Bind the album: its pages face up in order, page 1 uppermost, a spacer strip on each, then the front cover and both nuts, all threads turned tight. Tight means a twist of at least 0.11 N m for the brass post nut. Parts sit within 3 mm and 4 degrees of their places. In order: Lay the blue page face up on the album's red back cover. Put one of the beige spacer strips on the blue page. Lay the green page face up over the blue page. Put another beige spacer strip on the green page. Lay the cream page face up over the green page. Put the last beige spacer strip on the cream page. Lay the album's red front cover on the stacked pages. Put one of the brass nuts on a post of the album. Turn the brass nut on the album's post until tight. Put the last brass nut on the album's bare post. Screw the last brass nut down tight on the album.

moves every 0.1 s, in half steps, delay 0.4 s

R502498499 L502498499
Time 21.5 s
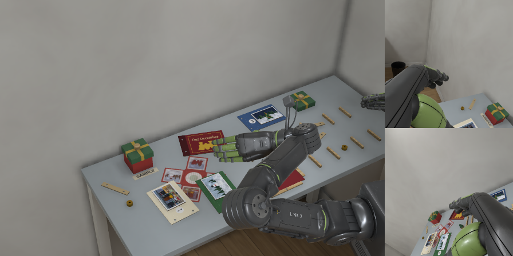C540 R651778602411518459457495590096t515488623i521606624m504606625r487607622l472604602e725834561 L533759543458563566589517542096t515512623i521394624m504394625r487393622l472396602e534736460

hold
Ri501500500r500489501l500498501
Ri502500500m501500500r500458494l502476507
Rm502500500r502437467l506446496
Rm502500500r503452448l507440467
Ri501500500l505464455
Rl501491466
Rl500501485
Rr500500498l500501496
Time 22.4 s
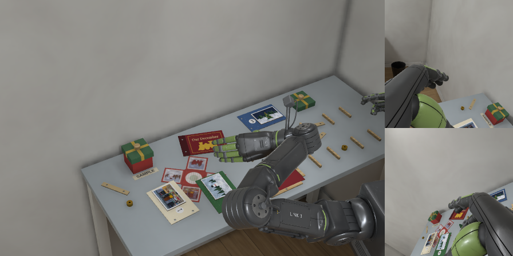C540 R651778602411518459457495590096t515488623i523606624m506606625r489542589l477547596e725834561 L533759543458563566589517542096t515512623i521394624m504394625r487393622l472396602e534736460

Rr500500496l500501498 B503503503
Rr500500498 B511509511
R498500501r500500498 B521518523
B531527533
B539535541
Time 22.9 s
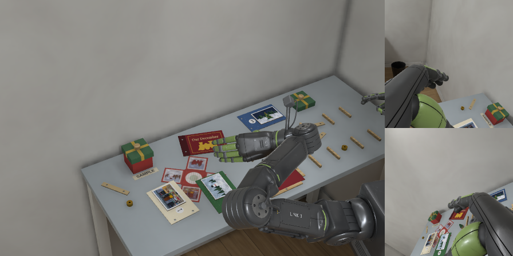C540 R651777602411518459457495590096t515488623i524605624m506606625r490540569l479539561e724834561 L532759543457563565589517542096t515512623i521394624m504394625r487393622l472396602e534736460

Rr500500499 B544539546
B546541549
B545540548
B541538545
B535532539
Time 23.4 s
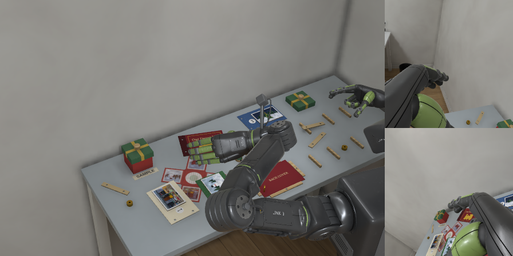C540 R617778614417518447446495584096t515488623i524605624m506606625r490540567l478539560e695834583 L507759540450563559583517553096t515512623i521394624m504394625r487393622l472396602e519736458

B528525531
B520517521
B509508510
hold
hold
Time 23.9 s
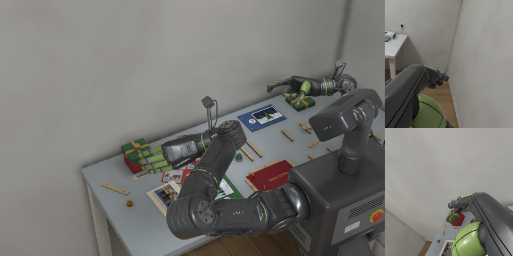C540 R572778622426518435433495574096t515488623i524605624m506606625r490540566l478539560e656834604 L476759532441563551574516565096t515512623i521394624m504394625r487393622l472396602e502736452

hold
hold
hold
hold
hold
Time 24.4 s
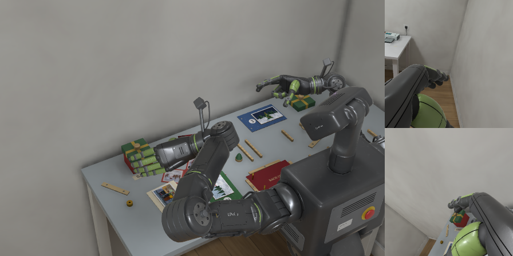C540 R570777622427518434432494573096t515488623i524605624m506606625r490540566l478539560e652834605 L475758530440562550573517567096t515512623i521394624m504394625r487393622l472396602e501735451

hold
hold
R502496499
R499492498495500503500
R498486493488498505500e506498502
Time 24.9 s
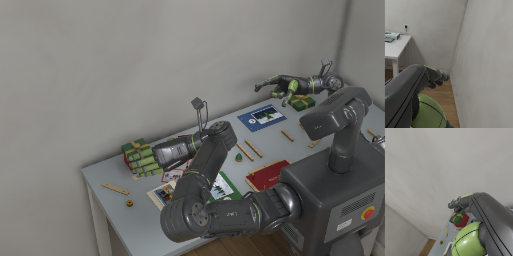C540 R569778623427518434432495573096t515488623i524605624m506606625r490540566l478539560e651834605 L473759530440563550573517567096t515512623i521394624m504394625r487393622l472396602e500736452

R499478489481496507500e511494505
R500468487474494509500e512492508
R498460487468492511500e512490508
R498456485461490512500e514488508
R498452485452488513500e518488509
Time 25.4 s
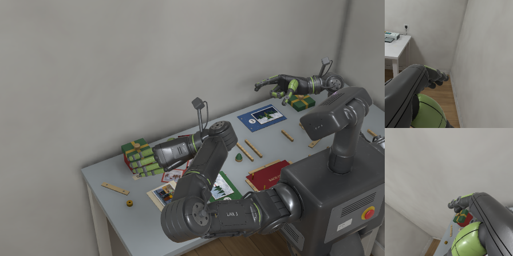C540 R568775621428510431431499572096t515488623i524605624m506606625r490540566l478539560e652834606 L473759530440563550573517567096t515512623i521394624m504394625r487393622l472396602e500736452

R500448485444486513500e520486510
R503444490436484513500e522484511
R506442495428480510500e524482511
R507446504420478510500e526480512
R506450516414476508500e528478510
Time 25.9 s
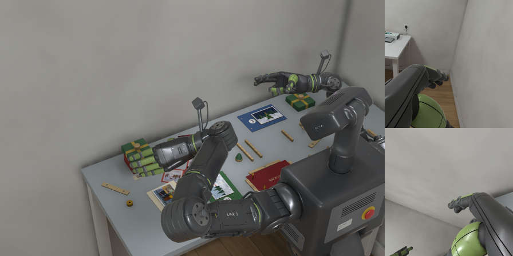C540 R568761617436473428423518562096t515488623i524605624m506606625r490540566l478539560e656830609 L473759530440563550573517567096t515512623i521394624m504394625r487393622l472396602e500736452

R505456526407474506500e528476510
R505466539401472505500e528474510
R504480549395470503500e531476509
R501492561391470504500e529474508
R499508568388472505500e531472507
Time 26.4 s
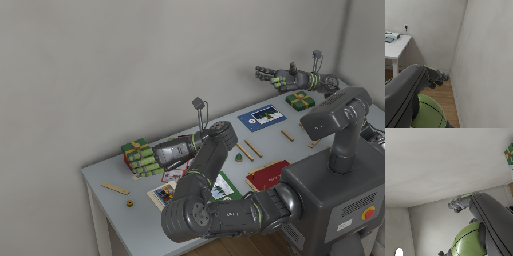C540 R569746620452427452412542524096t515488623i524605624m506606625r490540566l478539560e662826611 L474759530440563550573517567096t515512623i521394624m504394625r487393622l472396602e500736452

R499526575386476504500e534472506
R500544579384478506500
R504558578383482510500
R509574576385488510500
R513586570388494511500e534470499
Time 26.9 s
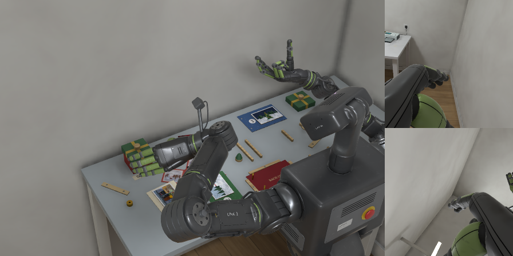C540 R569744638458414528413529459096t515488623i524605624m506606625r490540566l478539560e670819614 L474759530440563550573517567096t515512623i521394624m504394625r487393622l472396602e500736451

R519594564392500514500e532470499
R526600553395506517500e530472498
R531602544401514517500e528474498
R537600536410518517500e524474497
R542594527418522518500e524476495
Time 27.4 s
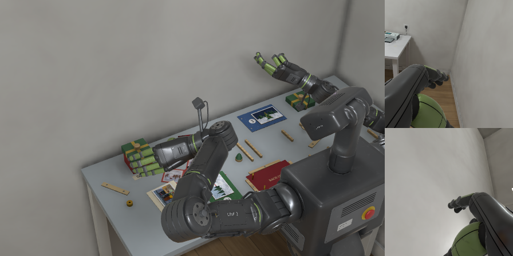C540 R572768663457486589421459455096t515488623i524605624m506606625r490540566l478539560e681810614 L474759530440563550573517567096t515512623i521394624m504394625r487393622l472396602e500735451

R544590519427526516500e520480495
R544580513435528515500e520482495
R543570508444526513500e516482496
R541560503453526511500e516484496
R537550500462524510500e509488496
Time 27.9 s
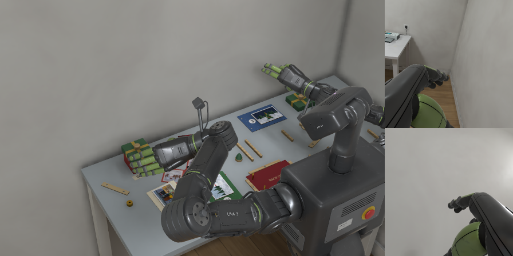C540 R582798672468552579429432517096t515488623i524605624m506606625r490540566l478539560e688804613 L474759530440563550573517567096t515512623i521394624m504394625r487393622l472396602e500736452

R530540498469520506500e509492496
R523528498478514504500e507492498
R515516500487510502500
R506506500
hold
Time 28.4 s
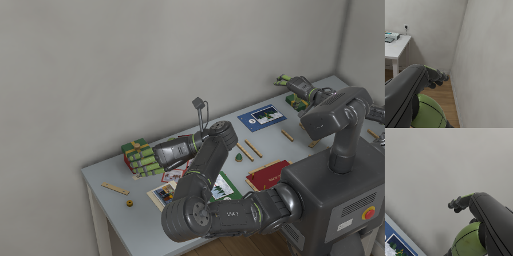C540 R592814673476577559443440556096t515488623i524605624m506606625r490540566l478539560e691801612 L474759530440563550573517567096t515512623i521394624m504394625r487393622l472396602e500736452

R501498498500500500500
hold
R500498500
hold
hold
R498496499
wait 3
R491508510494500498500t500511501i500492501m500489500
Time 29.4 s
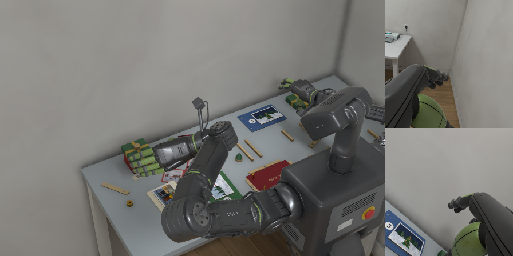C540 R595818672478582553448444565096t515488623i524605624m506606625r490540566l478539560e692800611 L474759530440563550573517567096t515512623i521394624m504394625r487393622l472396602e500736451

R480520525487502496500
R465532542479504494500t500507501i500494501m500495500
R455540554474506490500t500502500m500499500
R450544558472506490500i500498500m500499500
R450544558472506490500
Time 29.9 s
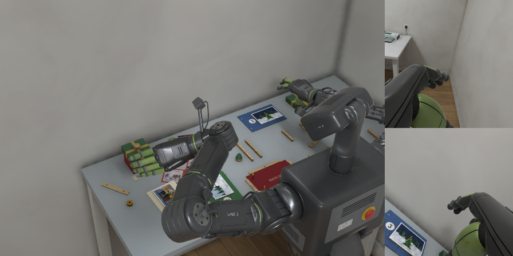C540 R592820675479585549448448568086t515497624i524598625m506597625r490540566l478539560e689801613 L474759530440563550573517567096t515512623i521394624m504394625r487393622l472396602e500736451

R452544557470506489500
R455540556470506487500e400486527
R457538554472506488500
R460534551474506488500
R467532541478504491500
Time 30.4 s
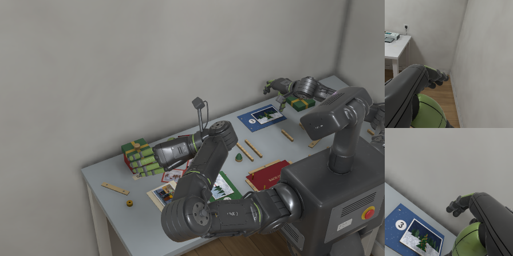C540 R580832690490596525448474581082t515499624i524595626m506596625r490540566l478539560e665803623 L474759531440563550573517567096t515512623i521394624m504394625r487393622l472396602e500736452

R475524528483504493500
R489514516
hold
R506498500500500500500
hold
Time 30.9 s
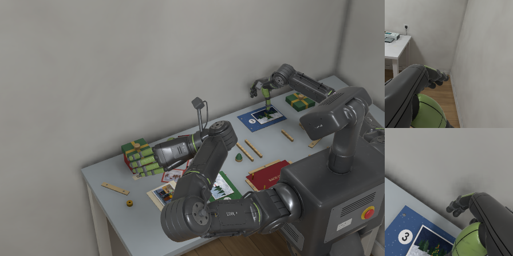C540 R570842700499600503450497586082t515499624i524595626m506596625r490540566l478539560e642799626 L473759531440563550573517567096t515512623i521394624m504394625r487393622l472396602e500736452

hold
R500498500
hold
R507508496
R519528491
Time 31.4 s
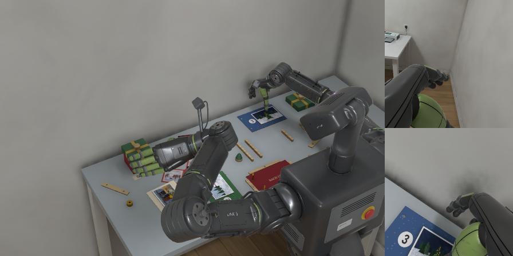C540 R570843702501600501450500587082t515499624i524595626m506596625r490540566l478539560e635797626 L474759530440563550573517567096t515512623i521394624m504394625r487393622l472396602e500736451

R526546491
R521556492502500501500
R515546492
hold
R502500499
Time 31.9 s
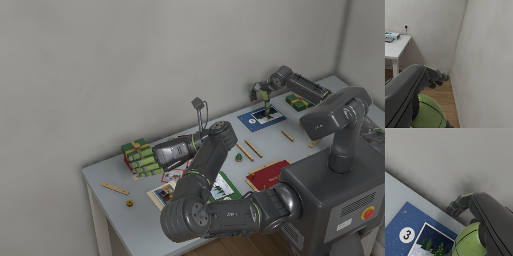C540 R572849700501600501450500587082t515499624i524595626m506596625r490540566l478539560e639801625 L473759530440563550573517567096t515512623i521394624m504394625r487393622l472396602e500736451

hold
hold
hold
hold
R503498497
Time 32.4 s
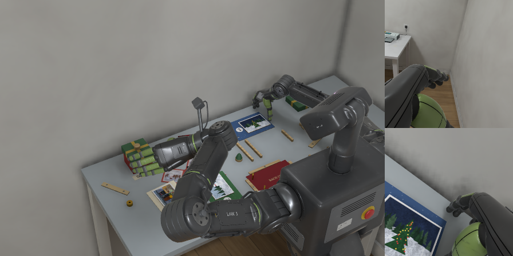C540 R574855700501600502450499587082t515499624i524595626m506596625r490540566l478539560e641804624 L473759530440563550573517567096t515512623i521394624m504394625r487393622l472396602e500736451

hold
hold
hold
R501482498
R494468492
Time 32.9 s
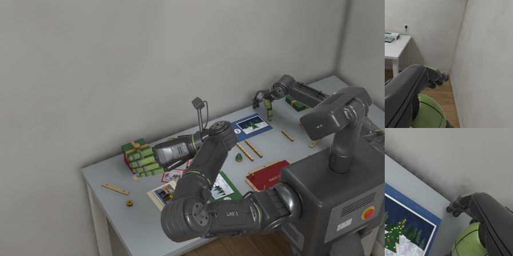C540 R574855699501600502450499587082t515499624i524595626m506596625r490540566l478539560e641804624 L473759530440563550573517567096t515512623i521394624m504394625r487393622l472396602e500736451

R473476471500498500500
R452492449e492500500
R439502438
R440504441500498500500
R457516454
R477522472
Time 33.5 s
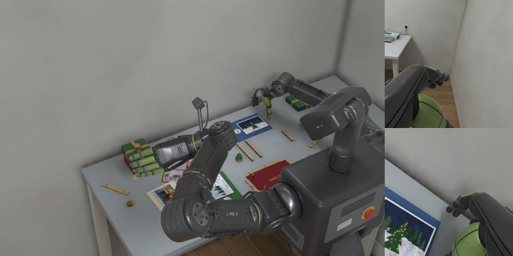C540 R570851695501600502450499586082t515499624i524595626m506596625r490540566l478539560e641804625 L474759530440563550573517567096t515512623i521394624m504394625r487393622l472396602e500736451

R491516487
hold
hold
hold
hold
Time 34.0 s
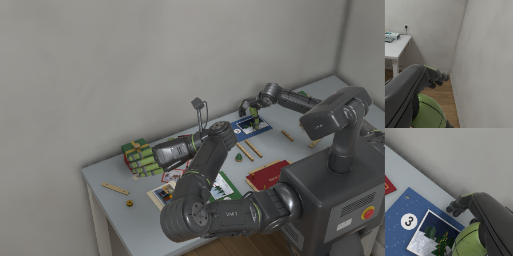C540 R558854684501600502449499586082t515499624i524595626m506596625r490540566l478539560e637806623 L473759530440563550573517567096t515512623i521394624m504394625r487393622l472396602e500735451

hold
R502502501498500501500
R502506501
R500508500
R500508500
R502508499
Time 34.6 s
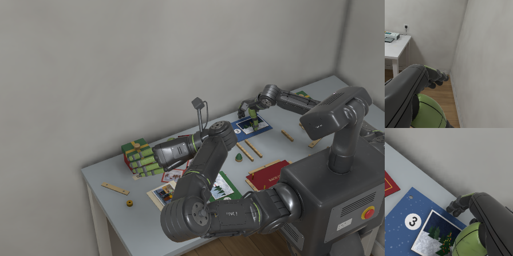C540 R558855684501600501449500586082t515499624i524595626m506596625r490540566l478539560e637807623 L473759530440563550573517567096t515512623i521394624m504394625r487393622l472396602e500736451

R502498499
hold
hold
hold
hold
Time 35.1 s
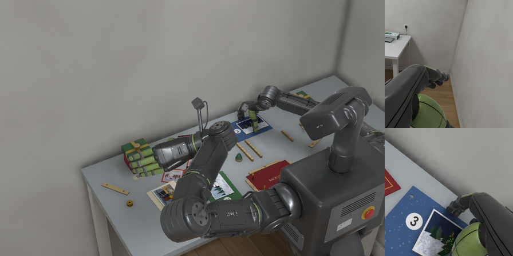C540 R558857684500600501449500586083t515498624i524595626m506596625r490540566l478539560e636807623 L473759530440563550573517567096t515512623i521394624m504394625r487393622l472396602e500735451

hold
Rt500502500m500499500
R502498499t500506500i500496500m500495500
hold
R502500499t500499500i500496500m500495500
Ri500496500m500495500
R502502499i500496500m500495500
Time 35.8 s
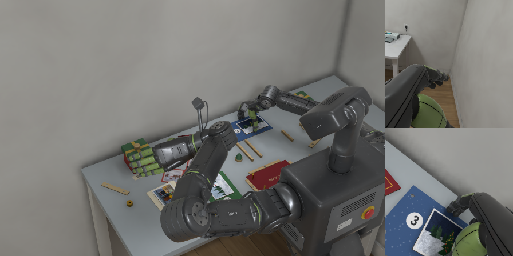C540 R558857684500600500449500586079t515500624i524594626m506594625r490540566l478539560e636807623 L473759530440563550573517567096t515512623i521394624m504394625r487393622l472396602e500735451

Ri500496500m500495500
R502500499i500496500m500495500
Ri500496500m500495500
Ri500495500m500499500
Rm500501500
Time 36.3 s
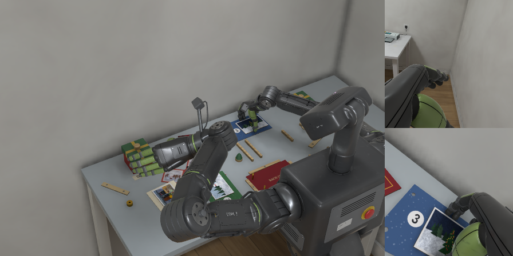C540 R558857684500600501449499586073t515500624i524588626m506588625r490540566l478539560e636807623 L473759530440563550573517567096t515512623i521394624m504394625r487393622l472396602e500735451

Rt500507501i500498500m500497500l501500499
Rt500509501i500497500m500496500r500501498l501500498
Rl500500498
Ri500496500r500500497l500500498
Rr500500498l500500498
Rm500496500
R502498499
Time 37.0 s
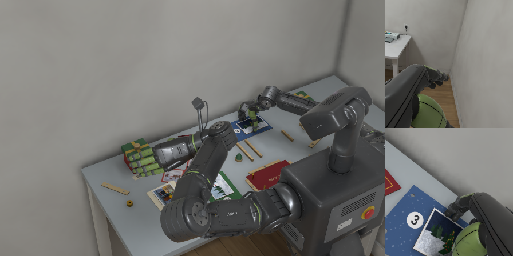C540 R558857684500600501449500586069t515501625i524585625m506585625r490541564l479539558e636807623 L473759530440563550573517567096t515512623i521394624m504394625r487393622l472396602e500735451

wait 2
Rt500506500
R502500501t501507500i500497500m500496499r500500499
Rt501508500i500495500m500495499l500500499
R502500499t501509500i499494500m500494500r500501498
Rt500510499i499494499m500494499l500501499
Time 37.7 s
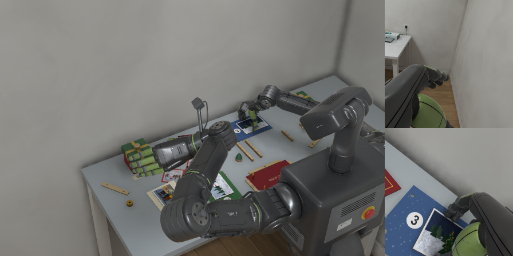C540 R558856684500600500449500586063t515505625i524583625m506583625r490540563l479539556e636807623 L473759530440563550573517567096t515512623i521394624m504394625r487393622l472396602e500735452

Rt501511499i499495499m500493499l500501499
Rt501512499i500495499r499500499
Rt501514500i500495500m500492499l500500499
Ri500494500r500501498
Rt501516499m500491498l501500499
Rt501517499i499493499m500490498l501501499
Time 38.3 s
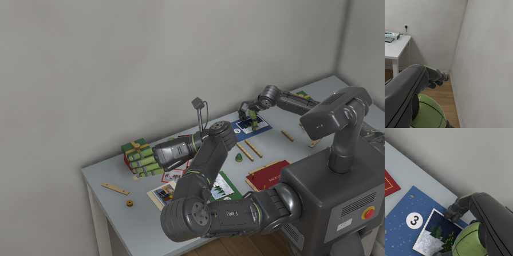C540 R558856684500600501449499586058t515508625i523579625m506581625r490541560l478540554e636807623 L473759530440563550573517567096t515512623i521394624m504394625r487393622l472396602e500735452

Rt501518498i499492499r500500499l500501499
Rt501520498m500489497l500500499
hold
Rt501522498i499491499m500488497r500501499l500500499
Rt501523497i499490499m500487497r499501498l500501499
hold
R502500499
R502498499
R502496499
R502494499
R502490501
R502486501
R502482499
R502478499
R502470501
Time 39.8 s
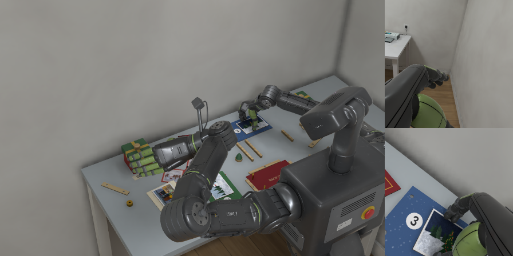C540 R558856684500600500449500586057t514508625i523579625m506581625r489543556l478542552e636807623 L473759530440563550573517567096t515512623i521394624m504394625r487393622l472396602e500735452

R500462500
R507458490
R517456471
R528466452
R540484434
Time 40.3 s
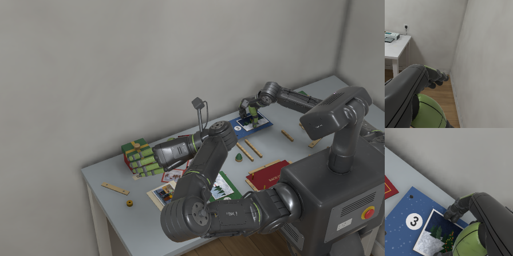C540 R558850684500600501449500586057t514508625i523579625m506581625r489543556l478542552e637804624 L473759530440563550573517567096t515512623i521394624m504394625r487393622l472396602e500736451

R546496426
R547498424e564508494
R546498422e560504493
R546500422e557504490
R546498422498502499500e553504488
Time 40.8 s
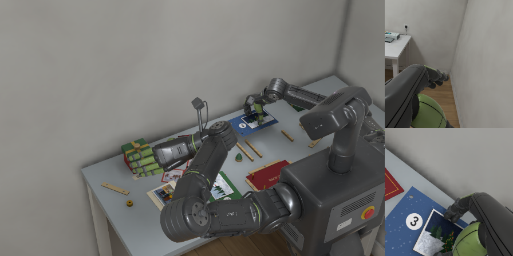C540 R565843672500600501449499586057t514508625i523579625m506581625r489543556l478542552e651806624 L473759530440563550573517567096t515512623i521394624m504394625r487393622l472396602e500736451

R545494424
R541494429
R537492438
R529494450
R520496466
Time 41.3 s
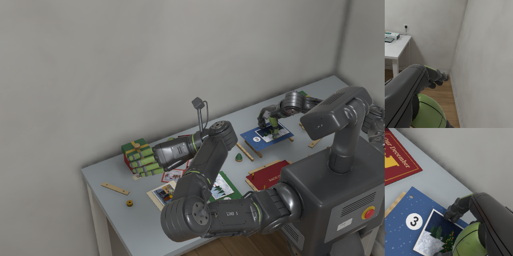C540 R577842651500600501450499586057t514508625i523579625m506581625r489543556l478542552e666807621 L473759530440563550573517567096t515512623i521394624m504394625r487393622l472396602e500736452

R509498482
R504498493
hold
hold
hold
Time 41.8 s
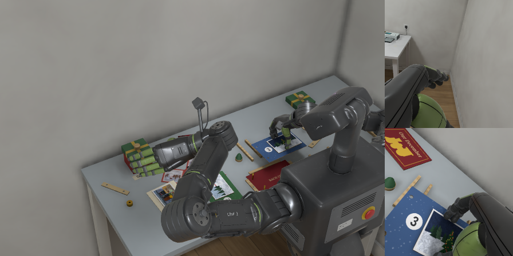C540 R584841638500600501450500586057t514508625i523579625m506581625r489543556l478542552e672807619 L474759530440563550573517567096t515512623i521394624m504394625r487393622l472396602e500736452

hold
B499501500
B490505500
B477513500
B467519499
B464520499
B470517500
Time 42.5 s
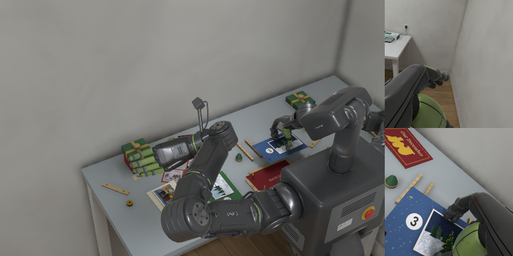C540 R584841637500600500450500586057t514508625i523579625m506581625r489543556l478542552e673807619 L474759530440563550573517567096t515512623i521394624m504394625r487393622l472396602e500736451

B484509500
hold
hold
hold
hold
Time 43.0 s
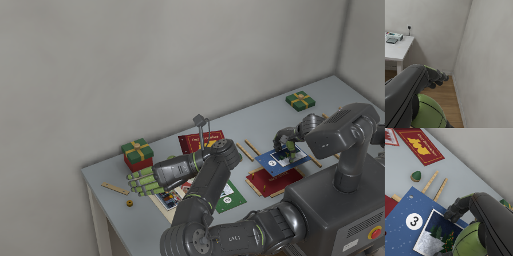C540 R585840616500600501450499586057t514508625i523579625m506581625r489543556l478542552e673807599 L474759509440562550573516567096t515512623i521394624m504394625r487393622l472396602e501736432

hold
hold
hold
hold
hold
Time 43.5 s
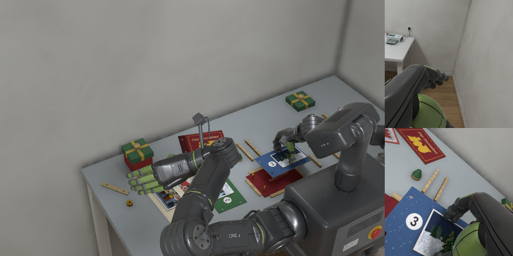C540 R585842620500600500450500587057t514508625i523579625m506581625r489543556l478542552e673807600 L474759513440563550573517566096t515512623i521394624m504394625r487393622l472396602e501736433

R507504492
R510510480
R511512476502500501500
R510512480
hold
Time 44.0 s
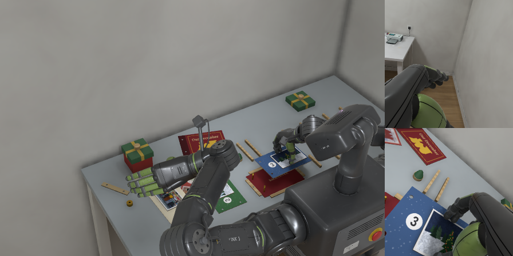C540 R585841619500600500450500586057t514508625i523579625m506581625r489543556l478542552e674807600 L474759512440563550573517566096t515512623i521394624m504394625r487393622l472396602e501736433

R502502499
hold
hold
hold
hold
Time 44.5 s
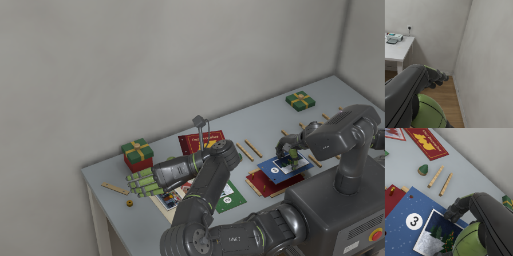C540 R587844615500600501450499586057t514508625i523579625m506581625r489543556l478542552e676808598 L474759512440563550573517567096t515512623i521394624m504394625r487393622l472396602e501736433

R488502492
R473508486
R465510484498502499500
R467510484
R476506489
R489502495
R499500498
